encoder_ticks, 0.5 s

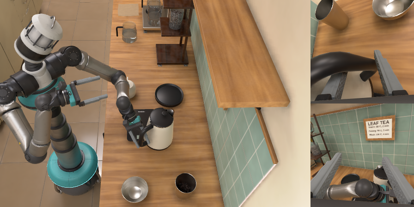R joints 58 12 -24 130 -118 73 30, 358 103 490, 37 93 -7, 90 -37 -24, 80. L joints 34 40 -33 110 -148 75 -5, 534 177 144, 69 -12 -71, -54 -73 -41, 46. Torso joints 351. Camera 1018 -351 1386, -39 48 -79, 74 67 4
2711,2182,1779,3532,706,2877,2390,80,2440,2503,1678,3305,367,2900,1990,46,351

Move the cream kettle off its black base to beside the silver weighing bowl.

2710,2183,1779,3535,706,2878,2391,80,2516,2396,1574,3184,416,2820,1820,41,351
